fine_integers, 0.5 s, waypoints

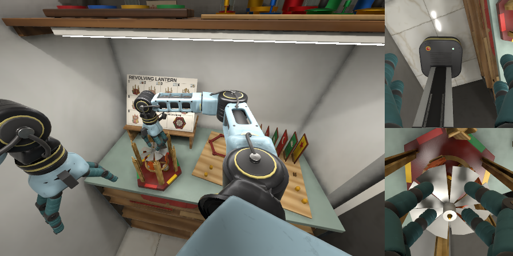R 471 -383 989, -1 0 -100, -100 3 1, 34, tips 19 -25 131, 19 25 131, -19 24 131, -19 -24 131. L 404 -80 1113, 0 0 -100, 0 -100 0, 112, tips 19 66 131, 19 -66 131, -19 -66 131, -19 66 131. Base. Head -60 39. Camera 97 -76 1458, 39 -67 -63, -86 -50 0
47118,-38339,98895,21850,-22455,-69,3364,1878,-2470,13126,1857,2514,13107,-1857,2355,13074,-1857,-2351,13061,40437,-7963,111346,-31395,-1,40,11170,1857,6611,13104,1857,-6610,13103,-1857,-6609,13103,-1857,6615,13101,0,0,0,-10435,6841

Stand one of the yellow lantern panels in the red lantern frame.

39964,-45292,102822,22036,-22104,45,2159,1879,-1807,13128,1857,1837,13106,-1857,1784,13098,-1857,-1891,13064,40389,-7970,111365,-31406,0,28,11170,1857,6611,13104,1857,-6610,13103,-1857,-6609,13103,-1857,6615,13101,-1,13,2,-10409,6850
